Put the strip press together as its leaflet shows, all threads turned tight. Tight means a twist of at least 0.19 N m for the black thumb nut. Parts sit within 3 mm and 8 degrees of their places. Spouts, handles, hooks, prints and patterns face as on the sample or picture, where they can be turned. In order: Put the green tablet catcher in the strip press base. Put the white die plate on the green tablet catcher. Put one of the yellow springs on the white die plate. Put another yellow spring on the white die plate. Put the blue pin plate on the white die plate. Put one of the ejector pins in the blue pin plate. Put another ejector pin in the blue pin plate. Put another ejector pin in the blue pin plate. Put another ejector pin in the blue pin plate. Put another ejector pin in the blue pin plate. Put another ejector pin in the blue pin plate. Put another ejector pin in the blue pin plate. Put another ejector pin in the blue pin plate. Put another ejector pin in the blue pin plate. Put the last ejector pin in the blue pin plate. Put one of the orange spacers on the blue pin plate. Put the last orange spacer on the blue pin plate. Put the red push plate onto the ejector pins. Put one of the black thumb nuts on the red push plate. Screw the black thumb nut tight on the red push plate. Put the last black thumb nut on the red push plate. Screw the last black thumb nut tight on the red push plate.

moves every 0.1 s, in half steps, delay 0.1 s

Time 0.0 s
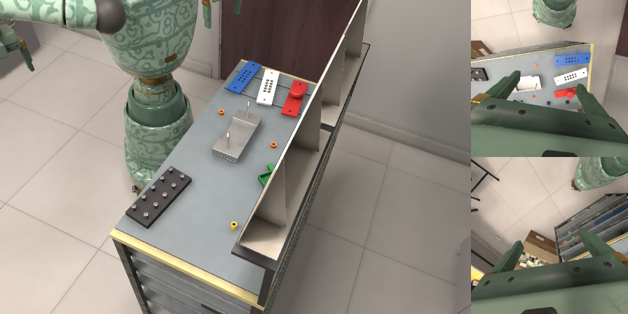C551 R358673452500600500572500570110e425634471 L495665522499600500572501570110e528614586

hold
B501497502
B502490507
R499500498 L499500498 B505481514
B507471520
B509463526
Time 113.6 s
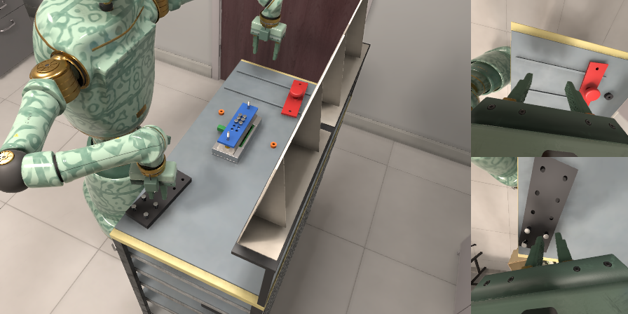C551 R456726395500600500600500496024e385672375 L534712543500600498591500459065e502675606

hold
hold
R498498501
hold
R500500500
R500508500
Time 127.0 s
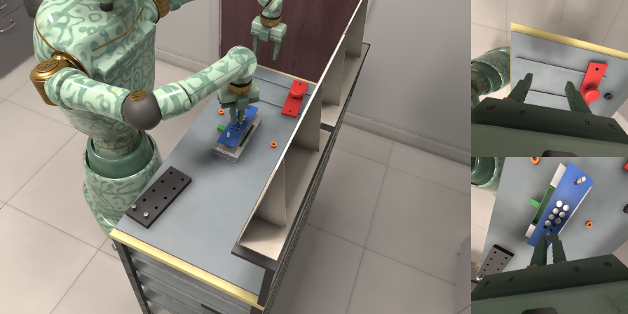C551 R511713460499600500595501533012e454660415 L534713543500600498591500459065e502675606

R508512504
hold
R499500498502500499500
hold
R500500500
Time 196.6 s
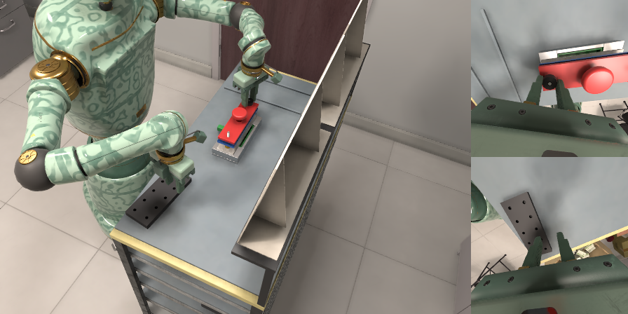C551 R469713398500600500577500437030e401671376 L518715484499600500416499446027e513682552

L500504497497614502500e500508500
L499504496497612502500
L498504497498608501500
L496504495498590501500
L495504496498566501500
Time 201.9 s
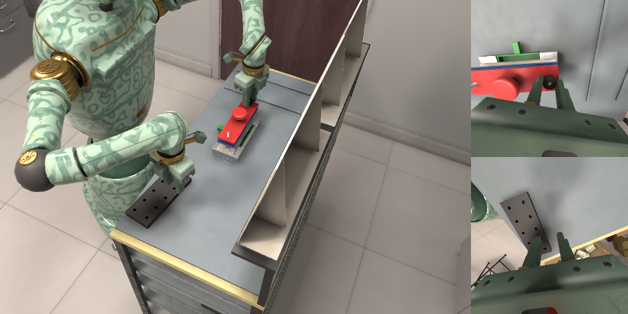C551 R469713398500600500577500437030e401671376 L518715483499600499581501559025e510650555

L501502504500620500500
L501502504500620500500
L501504504500620500500
L501504504500618500500
L501504504498620501500
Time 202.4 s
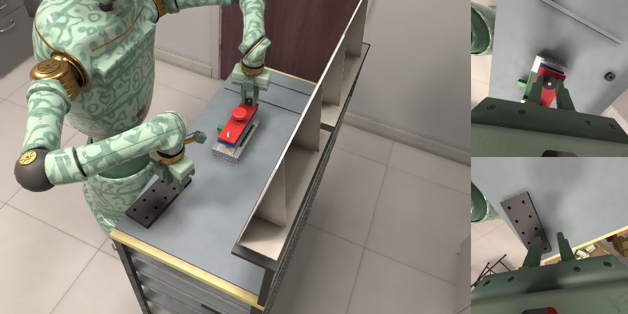C551 R469713398500600500577500437030e401671376 L518715483499600499589500454025e513661556

L502504503498620501500
L502504503500620500500
L502504503500620500500
L502506503500618500500
L502506503500618500500
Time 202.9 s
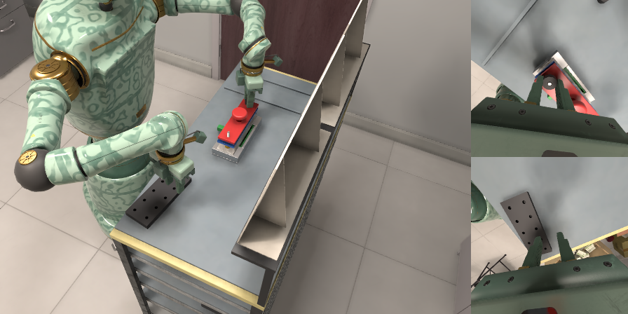C551 R469713398500600500577500437030e401671376 L518715483499600499499499400025e514672555

L503506500500620500500
L503506500500620500500
L502506499498620501500
L502506499498620501500
L500506497497620500500e497532492
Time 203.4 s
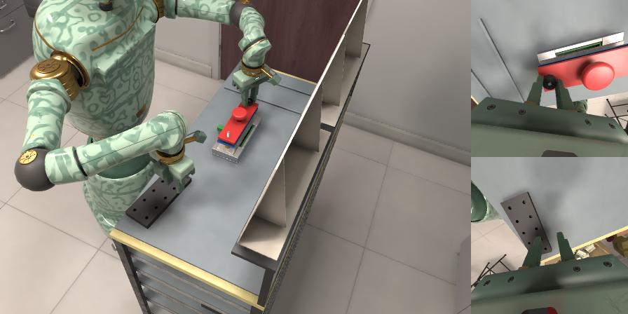C551 R469713398500600500577500437030e401671376 L519715484499600500410499456025e513681553

L499506498497618500500e498520497
L499506498498618501500
L498506497498616501500
L498506497498596501500
L496506498500570503500
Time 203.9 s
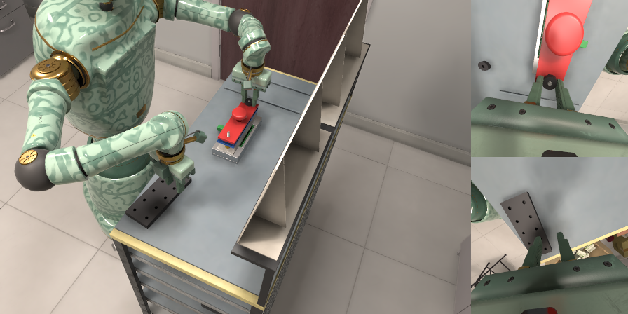C551 R469713398500600500577500437030e401671376 L519715484500600499416501554025e512687551

L496506498500538503500
L495506496500514503500
hold
hold
L499500498500500500500
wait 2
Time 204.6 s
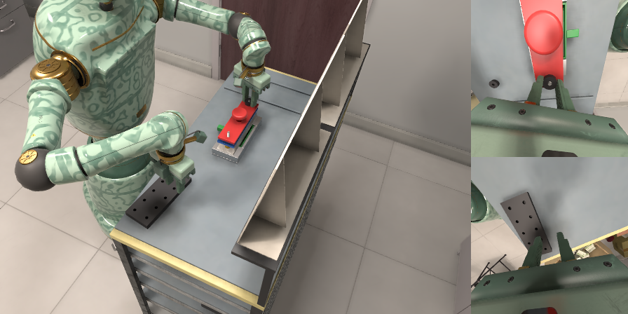C551 R469713398500600500577500437030e401671376 L519715484500600499426501567025e512688550

hold
L500500500
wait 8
L497502500500476503511
L496506498500448503500
L496504498498420501500
L497500500500396500500
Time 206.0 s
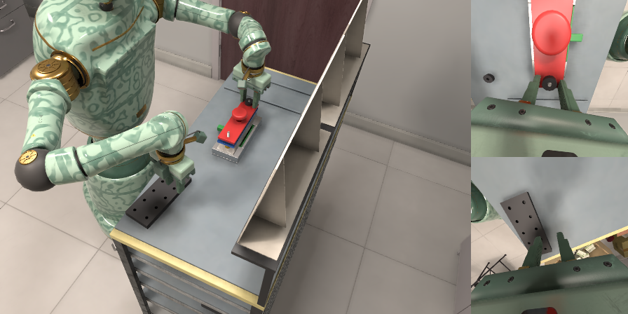C551 R469713398500600500577500437030e401671376 L519716483499600499411500546036e513686552

L498498501500386500500
L501498502500384500500e505464514
L501498502500384500500
L500498500500384500500
L498496501500384500500
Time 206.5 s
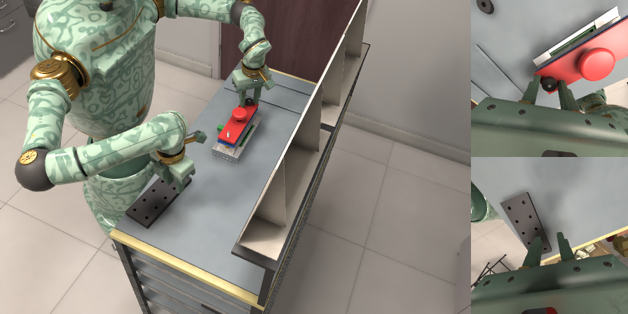C551 R469713398500600500577500437030e401671376 L519716483499600499417498444036e514675555

L498498501500384500500
L498498501500384500500
L500498500500384500500
L501498502501384502500
L500498503501384502500
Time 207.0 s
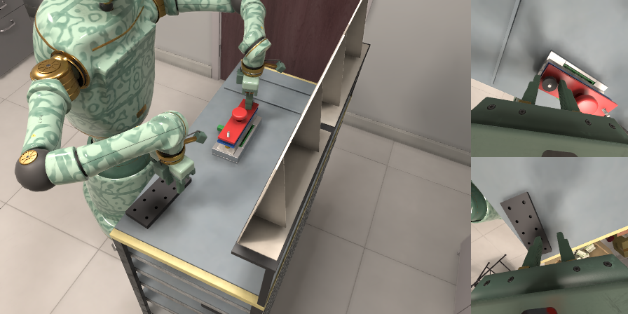C551 R469713398500600500577500437030e401671376 L519716483499600498511498401036e513664556

L498496501502384499500
L500496500502384499500
L500498500500386500500
L500498500500386500500
L498498501500384500500
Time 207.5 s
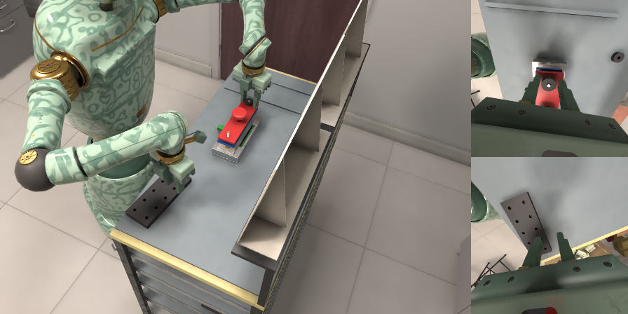C551 R469713398500600500577500437030e401671376 L519716483499600499593500463036e511654555

L498498501500382500500
L500498500500384500500
L500496500500384500500
L500496500500384500500
L498498501498388501500
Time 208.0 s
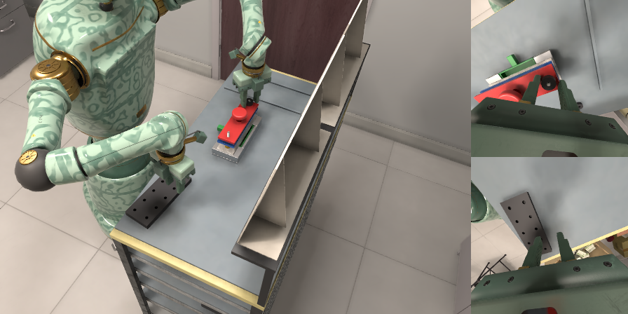C551 R469713398500600500577500437030e401671376 L519716483499600499575501566036e507644553

L498498501500410500500e492484496
L501498502500434500484
L500500500500464500500
hold
hold
